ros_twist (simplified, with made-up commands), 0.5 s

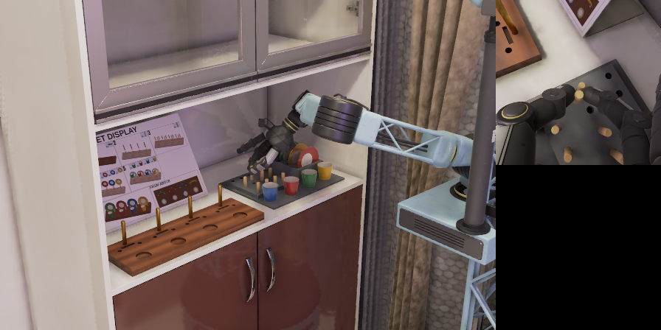R 706 338 95, 34 58 -74, 89 -45 6, 6, tips 0 -15 176, 30 105 172, 0 14 178, -30 107 171. Camera -949 1700 970, 72 -58 -37, -63 -77 -1

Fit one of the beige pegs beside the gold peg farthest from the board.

twist: {linear: {x: -0.110, y: 0.199, z: 0.056}, angular: {x: 0.01, y: -0.02, z: 0.42}}
gripper: {position: 0.000}
thumb: {thumb_x: 0.000, thumb_y: 0.002, thumb_z: -0.003}
index: {index_x: 0.000, index_y: 0.001, index_z: -0.003}
middle: {middle_x: 0.000, middle_y: -0.003, middle_z: -0.001}
ring: {ring_x: 0.000, ring_y: -0.011, ring_z: 0.006}
